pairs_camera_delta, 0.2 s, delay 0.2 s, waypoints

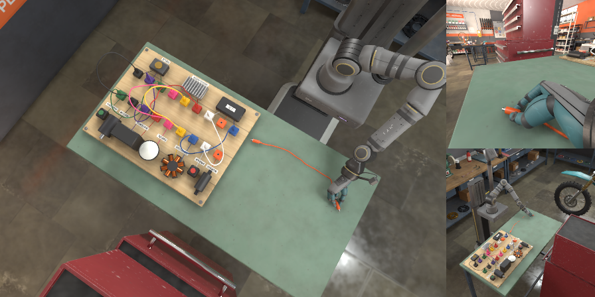R 429 207 1149, 16 85 51, -97 23 -7, 1, tips 14 29 104, 14 48 107, 6 37 58. Base. Camera 1159, 0 -24 -97

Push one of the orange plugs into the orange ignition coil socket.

position x=+1 y=+1 z=+3 rotation rx=+0.3 ry=+0.1 rz=-0.2 grip=-1 thumb thumb_x=+1 thumb_y=+21 thumb_z=-9 index index_x=+4 index_y=-24 index_z=-11 middle middle_x=+0 middle_y=+0 middle_z=-2 | base forward=+0 left=+0 turn_left=+0.0
